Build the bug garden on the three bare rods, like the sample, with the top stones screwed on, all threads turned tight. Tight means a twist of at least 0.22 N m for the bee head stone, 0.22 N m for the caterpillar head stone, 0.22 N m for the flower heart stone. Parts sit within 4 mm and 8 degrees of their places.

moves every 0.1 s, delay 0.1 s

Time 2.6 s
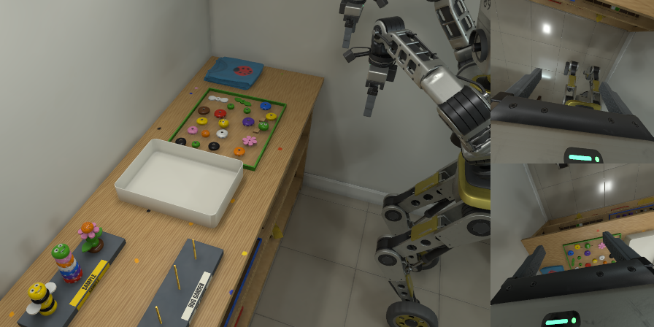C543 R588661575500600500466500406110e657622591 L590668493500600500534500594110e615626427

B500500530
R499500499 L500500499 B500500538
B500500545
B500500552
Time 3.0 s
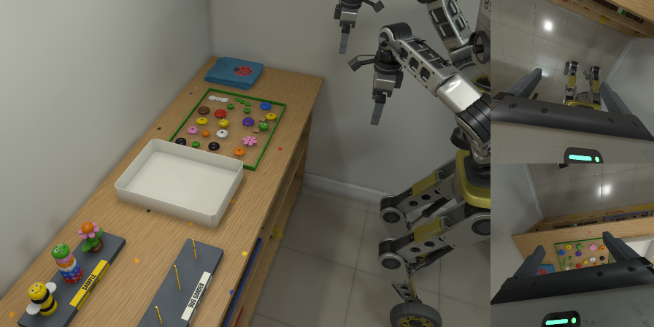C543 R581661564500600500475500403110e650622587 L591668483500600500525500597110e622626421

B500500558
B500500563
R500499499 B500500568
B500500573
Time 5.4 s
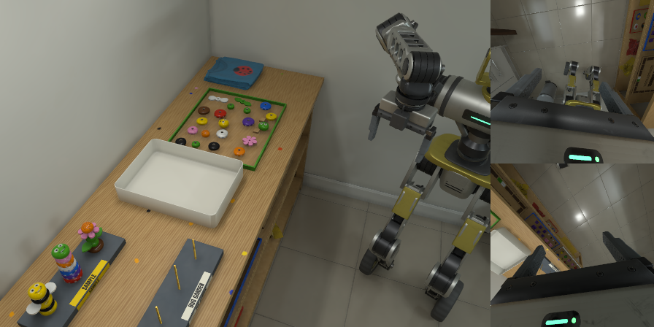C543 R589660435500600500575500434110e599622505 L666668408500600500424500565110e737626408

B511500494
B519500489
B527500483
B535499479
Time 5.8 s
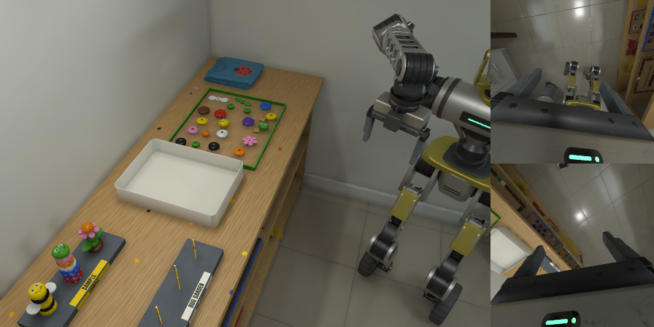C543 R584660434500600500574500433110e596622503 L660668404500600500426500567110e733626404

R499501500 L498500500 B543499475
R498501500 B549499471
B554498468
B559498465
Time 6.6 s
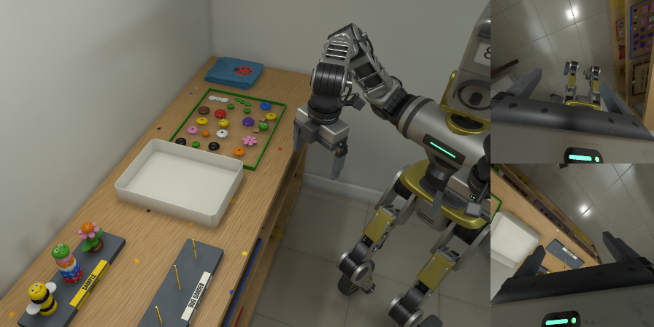C543 R537661423500600500559500419110e564622490 L605668379500600500441500581110e679626366

B570497458
B569498459
B566498460
B563498462
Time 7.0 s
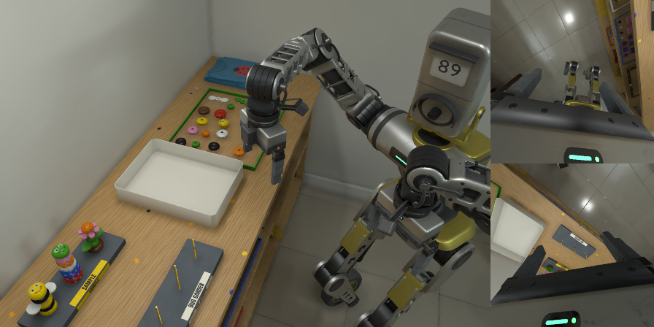C543 R506661421500600500548500412110e542622484 L568668369500600500452500587110e640626347

B560498464
B556498467
B550498470
B543499474
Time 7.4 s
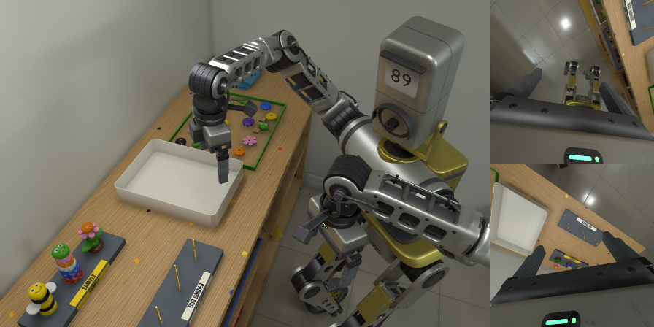C543 R480661423500600500539500408110e521622482 L536669364500600500461500592110e604626334

B536499478
B529499483
B522500487
L501499500 B513500492
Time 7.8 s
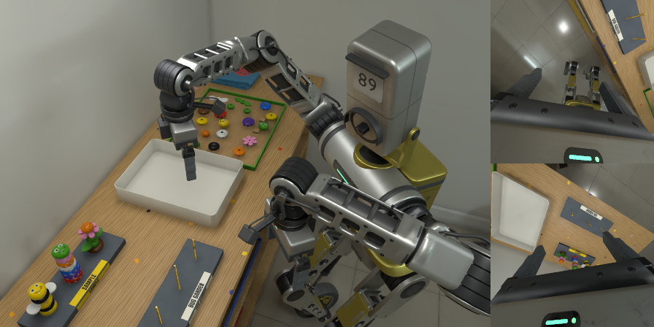C543 R464661426500600500533500406110e509622481 L517669363500600500467500594110e581626329

B505500497
R502499500 L502499500
hold
hold
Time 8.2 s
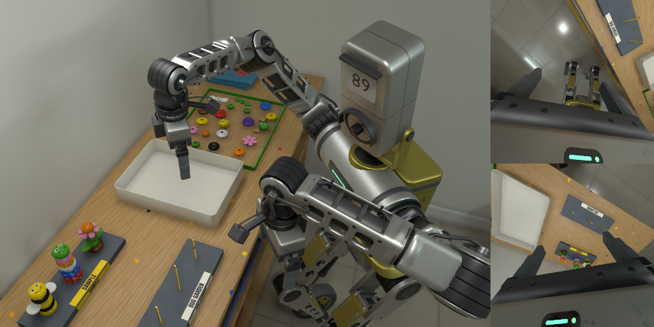C543 R463660426500600500532500405110e506622481 L515668363500600500468500595110e576626327

hold
hold
hold
R500500500500515500500
R500500500500531500500
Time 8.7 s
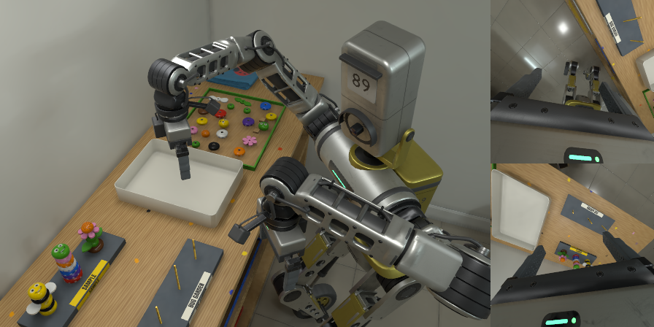C543 R463661426500600500529500404110e506622481 L515668363500600500468500595110e576626327

R500500500500542500500e501499499
R500500500500548500500e498502501
R500500500500550500500
R500500500500551500500e500500500
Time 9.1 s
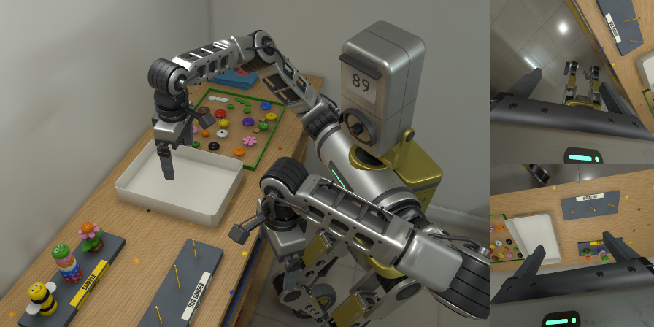C543 R463661426500600500465500406110e507621481 L515668363500600500468500595110e576626327

R500500500500551500500
R500500500500551500500e499500501
R500500500500551500500e498501502
R500500500500550500500
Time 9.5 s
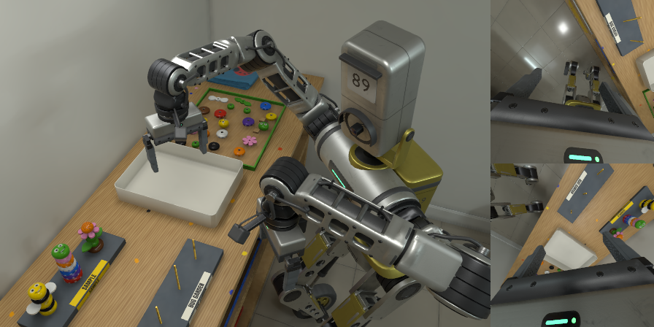C543 R463660426500600500409500457110e507621481 L515668363500600500468500595110e576626327

R500500500500545500500
R500501500499537500500e499502502
R496505504498523501500
R491512509497512501500
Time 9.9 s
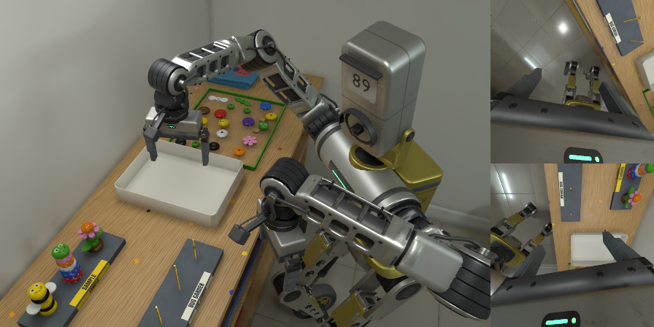C543 R462661426500600499402500518110e507621481 L515668363500600500468500595110e576626327

R485521516493509502500e488511531
R478529522490511502500e483520544
R474534526489513503500e485523546
R474536526489514505500e489524544
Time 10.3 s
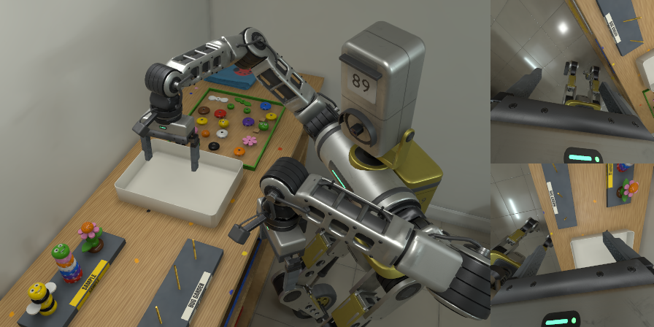C543 R455671434496599488406500534110e502626493 L515668363500600500468500595110e576626327

R474535525489514506500e493526542
R474535526490514506500e496526539
R474535528490515506500e498529538
R475535529490515506500e502529537
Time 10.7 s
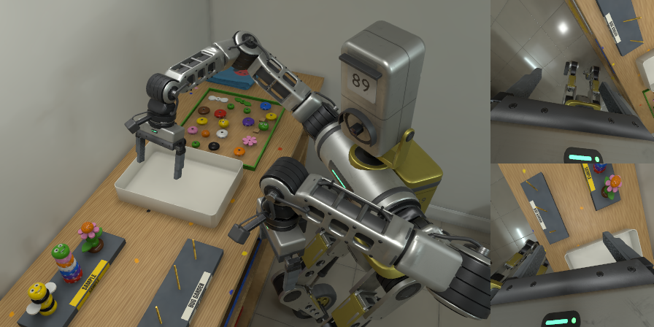C543 R443687445484595475415500553110e499637512 L515668363500600500468500595110e576626327

R478534533491514507500e506531537
R483531539492513507500e511532539
R492525545493512506500e518533541
R501517549495510505500e525533541
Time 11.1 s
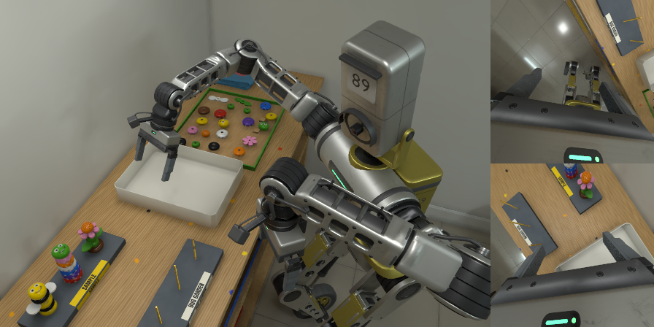C543 R435701461468589467429501570110e501651529 L515668363500600500468500595110e576626327

R511508550498506503500
R519501551500504501500
R524497549
R527498548500502500500
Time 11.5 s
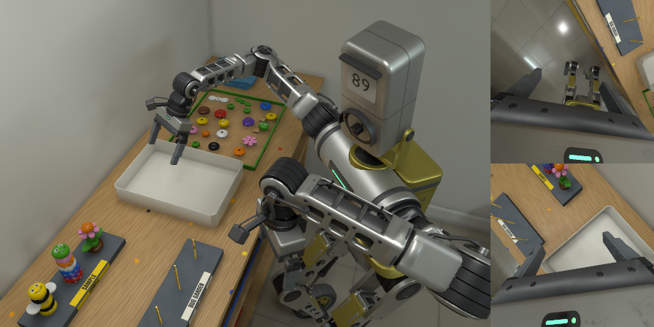C543 R440704483461586467435500576110e514664545 L515668363500600500468500595110e576626327

R529498548501502499500
R531499547501502499500
R532499546500502499500
R533498545500502499500e532540505
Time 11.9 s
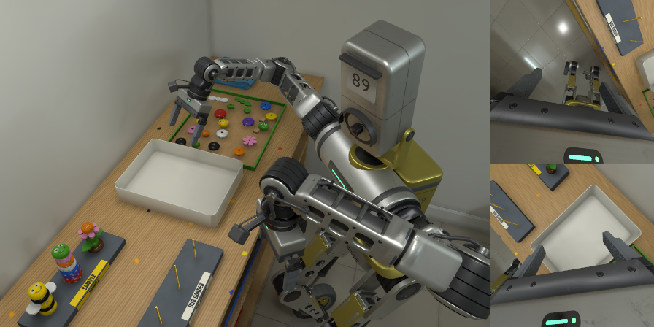C543 R453704504460586469438500579110e531680555 L515668363500600500468500595110e576626327

R535498543501502499500
R536499541501502499500
R538499541501502499500
R539499540500502499500e534517498
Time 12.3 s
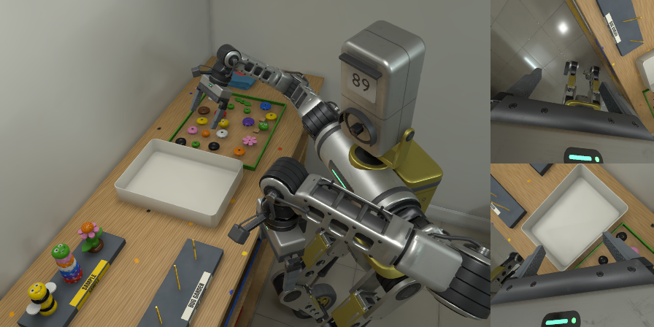C543 R468703523459586470441500581110e545696556 L515668363500600500468500595110e576626327

R540499538500502499500e539507499
R542498537500502499500e544498499
R543498535500502500500e548493497
R544499533501502500500e549489494
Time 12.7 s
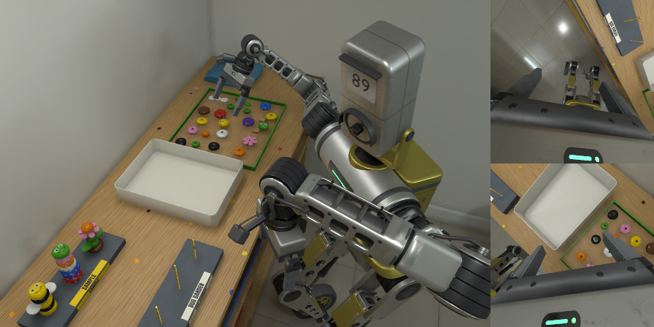C543 R486702540458586472445500583110e562701555 L515668363500600500468500595110e576626327

R541499531501502499500e546485492
R536499527e538486491
R526499520500501500500
R517500513
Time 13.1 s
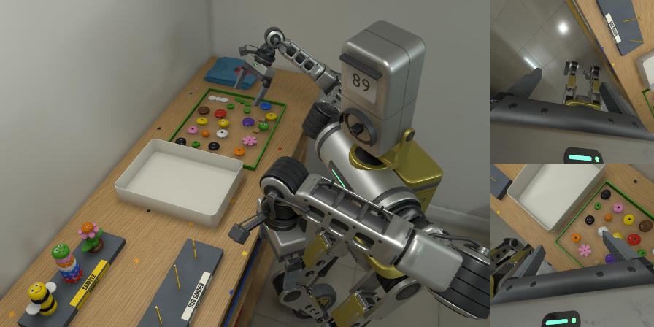C543 R503702552458587474447500585110e582696552 L515668363500600500468500595110e576626327

R510500507
R505500503
R502500501
hold
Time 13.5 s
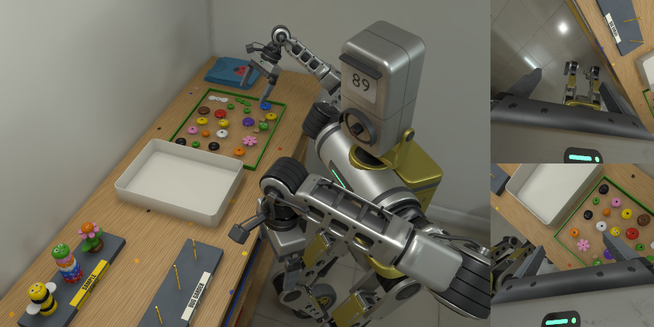C543 R507702555457587474447500585110e586696550 L515668363500600500468500595110e576626327

R500500501
hold
hold
hold
R496505505500503500460
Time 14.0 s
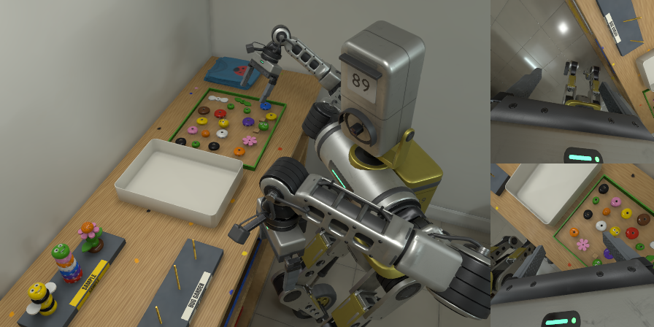C543 R507702555457587474447500585110e586696550 L515668363500600500468500595110e576626327

R491511511500506500460
R484519521500511500470
R477525530500515500500
R474530535500517500500e488504504
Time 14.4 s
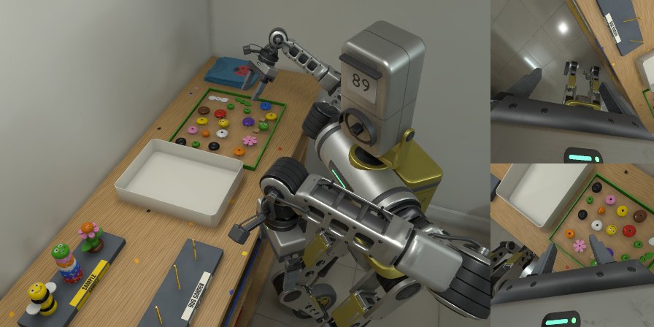C543 R503707560455587478455500589062e585696550 L515668363500600500468500595110e576626327

R473532536500519500500e487505504
R473532537500519500500e484504505
R474532538501519500500e483503505
R475533538501519500500e482502505
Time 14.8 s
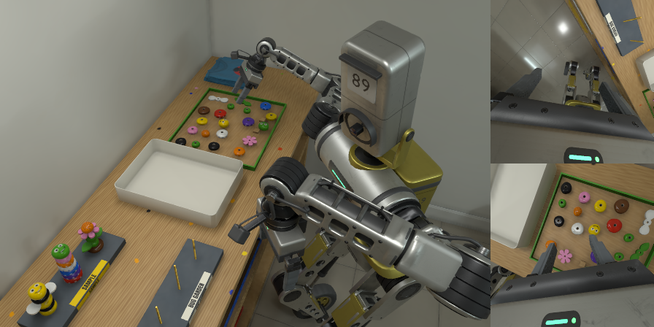C543 R492720576451587490481501598062e579698552 L515668363500600500468500595110e576626327

R477533538501519501500e481502505
R479533538500519501500e479502505
R480534538500519500500e476500505
R480534538501519500500e471501505
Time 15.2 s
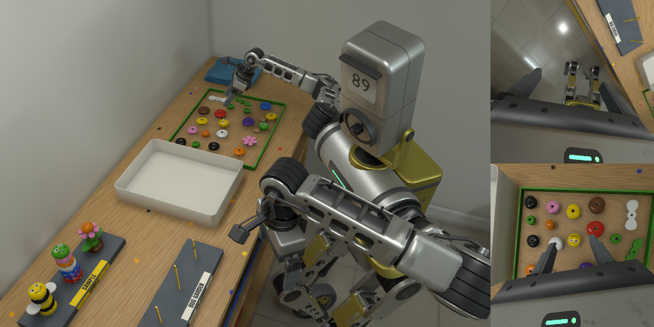C543 R482735592450587504509501600062e571699554 L515668363500600500468500595110e576626327

R481534536501518500500
R486531526501514500500
R492527515501508501500
R497518507500504501500
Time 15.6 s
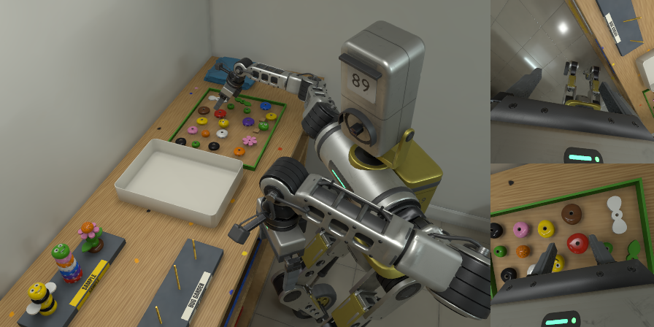C543 R474750607453587516533500594062e558698556 L515668363500600500468500595110e576626327

R499510503
R499504500
hold
hold
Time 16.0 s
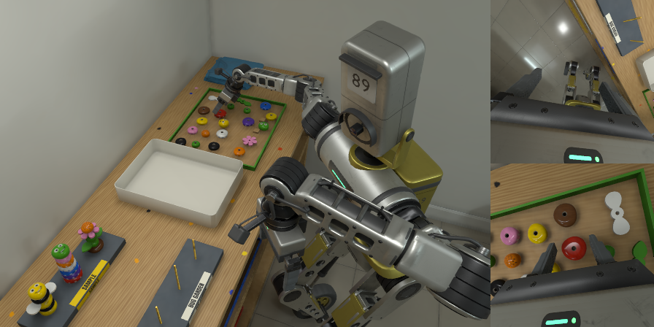C543 R473755609453587518536500593062e556699556 L515668363500600500468500595110e576626327

R500501500
hold
R500500500
hold
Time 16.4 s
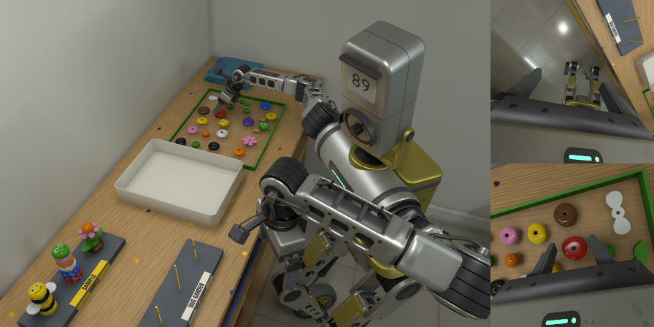C543 R473755608453587518536500593062e556699556 L515668363500600500468500595110e576626327

R501501500
R502503499
R502507499
R502510499e500507498
R501512500
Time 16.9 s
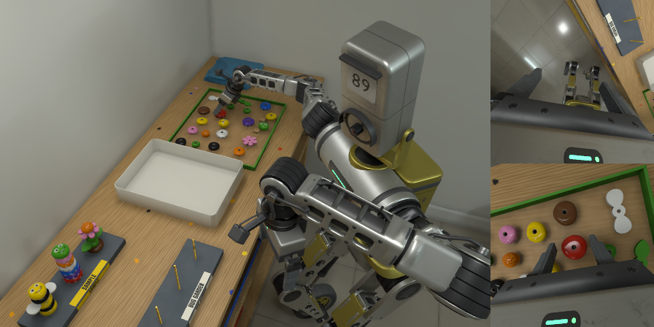C543 R474757608453587518536500593062e557700556 L515668363500600500468500595110e576626327

R501512500
R500509500
R500506500
hold
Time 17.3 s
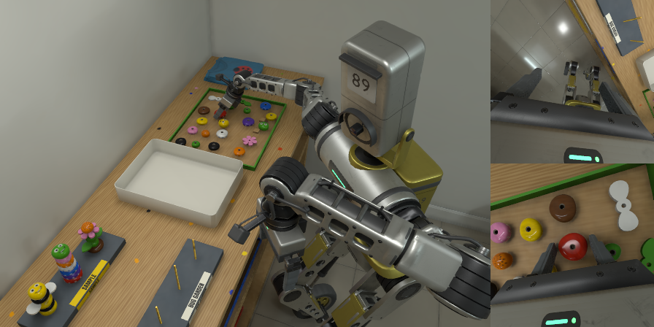C543 R474762608453587518536500593062e556702555 L515668363500600500468500595110e576626327

hold
R500500500500500500492
hold
R500500500500500500492
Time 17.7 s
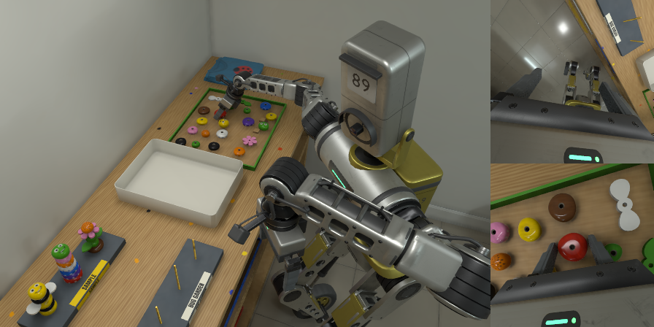C543 R474762608453587518536500593055e556702555 L515668363500600500468500595110e576626327

hold
R500500500500500500492
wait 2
R500493500
R499484499
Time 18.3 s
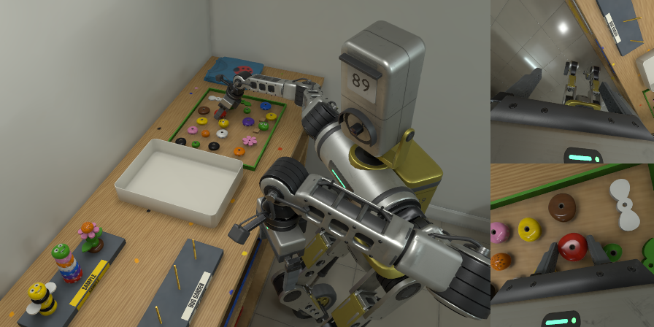C543 R474762608453587518536500593054e556702555 L515668363500600500468500595110e576626327

R494473491500499500500
R488467481500498500500e505493502
R480473469500497500500
R475484459500496500500
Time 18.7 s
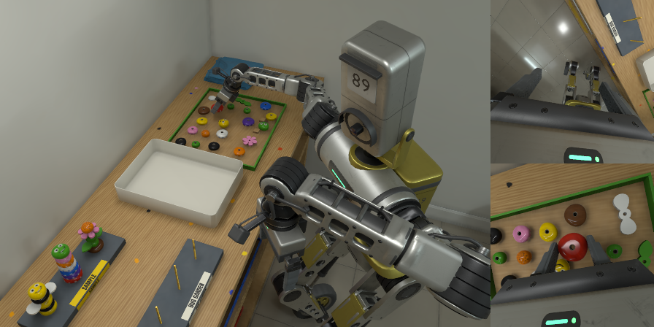C543 R470750602453586517534500594054e558699556 L515668363500600500468500595110e576626327

R472489454500495500500
R473489453500495500500e490494502
R475489452500495500500e488496501
R476489451500496500500e487495501
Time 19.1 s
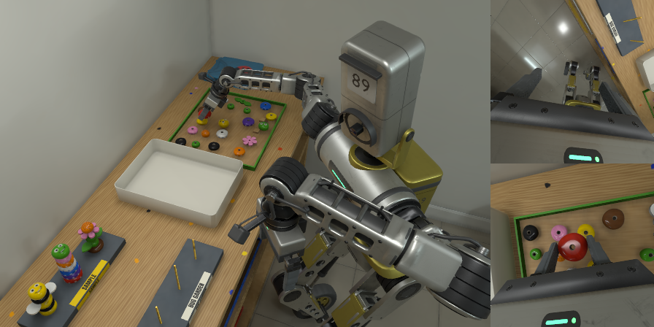C543 R459745582452587514528500596054e556696557 L515668363500600500468500595110e576626327

R478489451499496500500e485493501
R480490450499495500500e483491501
R481490449500495500500e483488501
R483491448500495500500e480488500
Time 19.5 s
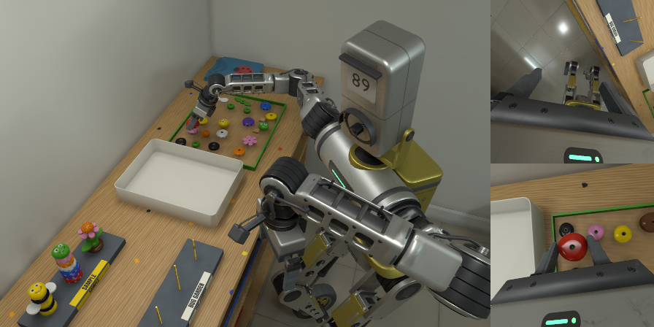C543 R449741560451587511521500598054e549693557 L515668363500600500468500595110e576626327

R485490448500496500500e478485499
R487490448500496500500e476482498
R489490447499495500500e476482497
R491490447499495500500e474481496
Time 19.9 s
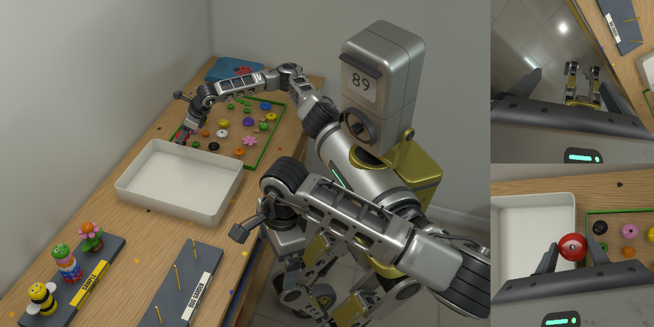C543 R443737537451587508515499599054e539686557 L515668363500600500468500595110e576626327

R493490447500496500500
R494491446500496500500
R495489446500495500500
R498489446500495500500
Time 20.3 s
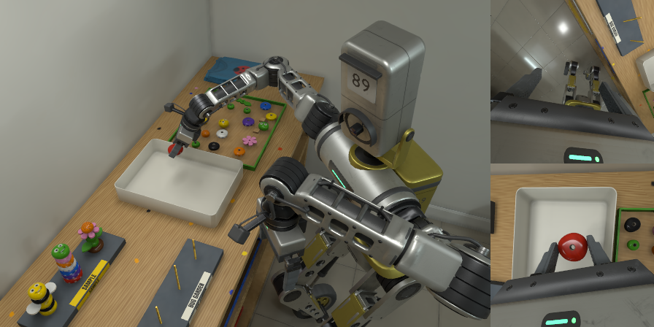C543 R440732513450587505508500600054e527678554 L515668363500600500468500595110e576626327

R500490446499496500500
R501490446499496500500
R503490446500495500500e471482479
R504489446500495500500e471479475
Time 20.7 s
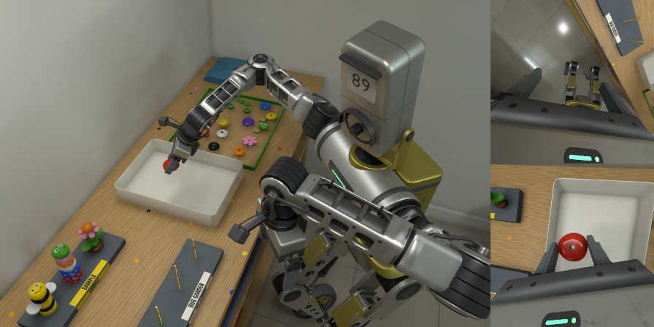C543 R440728490450587501502500600054e514672546 L515668363500600500468500595110e576626327

R506489447500495500500
R508490447500495500500
R510490447500495500500
R512489447500495500500
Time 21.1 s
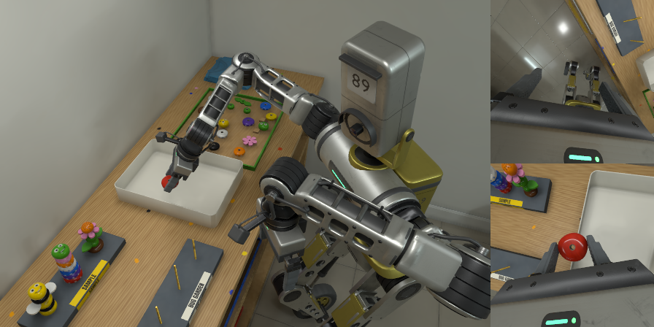C543 R443723466450587498494500600054e501664534 L515668363500600500468500595110e576626327

R514489448500496500500e479484464
R516489449499495500500e482485462
R517489449499495500500e485486462
R518489450500495500500e486489460
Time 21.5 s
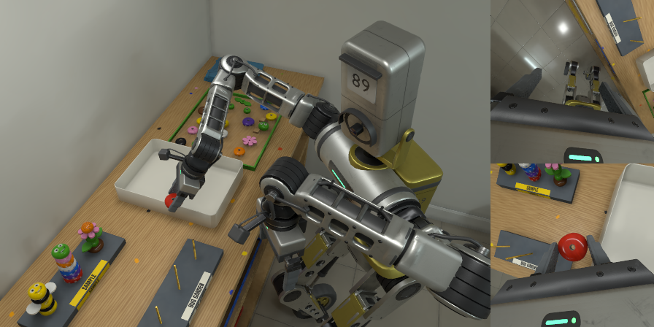C543 R449719443450587494487500599054e492658518 L515668363500600500468500595110e576626327

R520489450500495500500e489488459
R523489451500495500500e492489459
R524489452499495500500e495490459
R524491454499495500500e497491460
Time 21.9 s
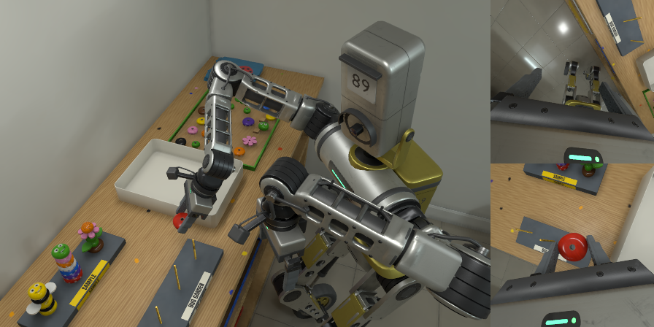C543 R459714421451587490480500598054e487653500 L515668363500600500468500595110e576626327

R520495463500496500500
R514501474500497500500
R507505487500498500500
R502506496
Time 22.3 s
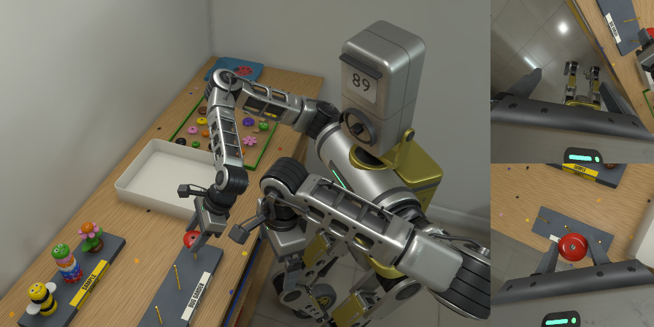C543 R467713407452587488475500597054e486650485 L515668363500600500468500595110e576626327

hold
hold
R500500500
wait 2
R497506497
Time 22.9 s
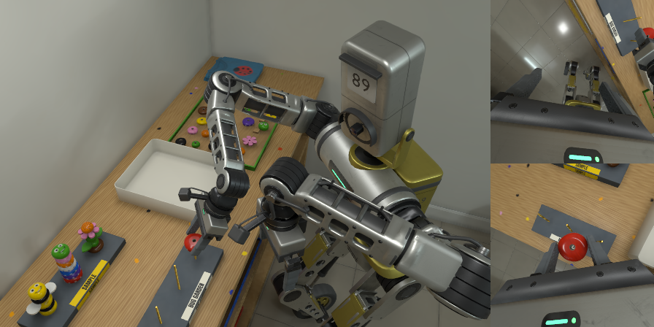C543 R467714406452587487474500597054e486651483 L515668363500600500468500595110e576626327

R493512494
R491518492
R491521491
R495517494
